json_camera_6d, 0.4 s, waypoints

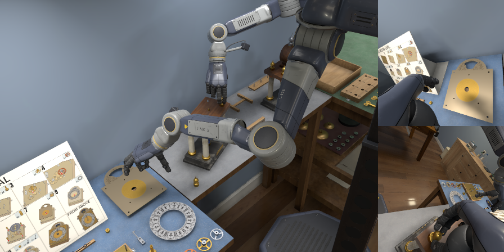R 122 -102 1453, 6 77 63, -7 64 -77, 15, tips 15 29 124, 24 61 126, 7 58 126, -10 40 66, -21 39 60. L -129 137 1261, 7 77 63, 99 3 -14, 96, tips 13 16 122, 22 -115 120, 4 -116 123, -14 -114 119, -21 -38 54. Base. Camera 1889, -7 -77 -63
{"right": {"position": [0.122, -0.102, 1.453], "rotation": [0.995, -0.003, -0.098, -0.074, 0.638, -0.767], "gripper": 0.015, "thumb": [0.015, 0.029, 0.124], "index": [0.024, 0.061, 0.126], "middle": [0.007, 0.058, 0.126], "ring": [-0.010, 0.040, 0.066], "little": [-0.021, 0.039, 0.060]}, "left": {"position": [-0.129, 0.137, 1.261], "rotation": [0.122, -0.635, 0.763, 0.990, 0.026, -0.137], "gripper": 0.096, "thumb": [0.013, 0.016, 0.122], "index": [0.022, -0.115, 0.120], "middle": [0.004, -0.116, 0.123], "ring": [-0.014, -0.114, 0.119], "little": [-0.021, -0.038, 0.054]}, "base": [0.000, 0.000, 0.000]}

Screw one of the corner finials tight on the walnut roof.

{"right": {"position": [0.123, -0.103, 1.455], "rotation": [0.884, 0.250, -0.394, -0.463, 0.583, -0.668], "gripper": 0.000, "thumb": [0.017, 0.048, 0.119], "index": [0.022, 0.050, 0.122], "middle": [0.006, 0.050, 0.121], "ring": [-0.010, 0.040, 0.061], "little": [-0.020, 0.040, 0.055]}, "left": {"position": [-0.129, 0.136, 1.261], "rotation": [0.122, -0.634, 0.764, 0.990, 0.026, -0.137], "gripper": 0.096, "thumb": [0.013, 0.016, 0.122], "index": [0.022, -0.117, 0.119], "middle": [0.004, -0.117, 0.124], "ring": [-0.014, -0.115, 0.119], "little": [-0.021, -0.037, 0.055]}, "base": [0.000, 0.000, 0.000]}
